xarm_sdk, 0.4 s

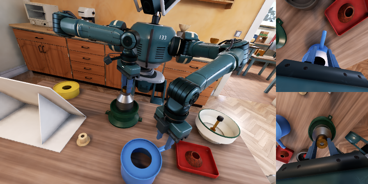R 379 -60 183, -1 -1 -100, -70 -72 1, 34. L 564 129 115, 0 0 -100, 77 64 0, 34. Base. Camera 852 41 481, -84 -8 -54, -17 98 13
right.set_servo_cartesian([379.1, -60.2, 182.5, 179.5, -0.1, -44.2])
right.set_gripper_position(264)
left.set_servo_cartesian([564.4, 128.9, 114.6, -179.9, 0.2, 129.9])
left.set_gripper_position(263)
base.move(0.0, 0.0, 0.0)

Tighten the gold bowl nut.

right.set_servo_cartesian([378.7, -59.8, 179.8, 179.7, -0.8, -96.1])
right.set_gripper_position(0)
left.set_servo_cartesian([564.6, 129.1, 114.4, -179.8, 0.2, 129.9])
base.move(0.0, 0.1, 0.0)
